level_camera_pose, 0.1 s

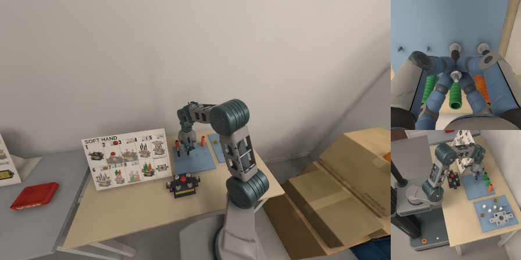R -48 637 543, -1 100 0, -84 -1 54, 10, tips 0 -14 157, 14 0 157, 0 15 157, -15 0 157. Base. Camera 747, 0 67 75, 100 0 0
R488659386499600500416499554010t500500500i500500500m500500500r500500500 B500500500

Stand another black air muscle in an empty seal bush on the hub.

R488657386499600500416499554000t500519488i472500481m500471480r529500481
